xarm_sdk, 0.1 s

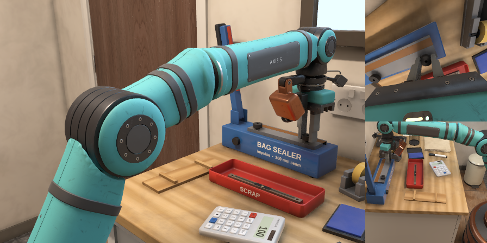R 873 265 100, 0 0 -100, 11 -99 0, 24. Base. Camera 246 -423 417, 37 88 -29, 92 -39 -4
arm.set_servo_cartesian([873.1, 265.0, 100.4, 179.8, -0.2, 6.2])
arm.set_gripper_position(186)
base.move(0.0, 0.0, 0.0)

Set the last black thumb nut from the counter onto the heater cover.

arm.set_servo_cartesian([873.3, 264.9, 100.2, 180.0, -0.2, 0.1])
arm.set_gripper_position(0)
base.move(-0.2, -0.1, 0.0)
